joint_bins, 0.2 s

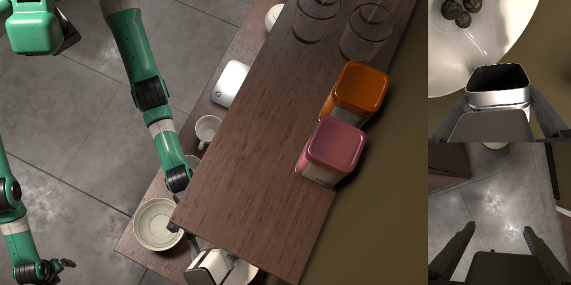R joints 28 50 5 0 -55 -28, 375 -402 662, 0 0 -100, 0 -100 0, 80. L joints -19 48 40 -12 -18 150, 676 -15 934, 91 -24 -35, 42 65 63, 73. Torso joints 242. Base. Camera 713 -55 2076, -25 20 -95, 63 78 0

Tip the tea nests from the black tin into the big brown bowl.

128 128 128 128 128 128 255 128 128 130 130 126 91 218 128 128 128 128
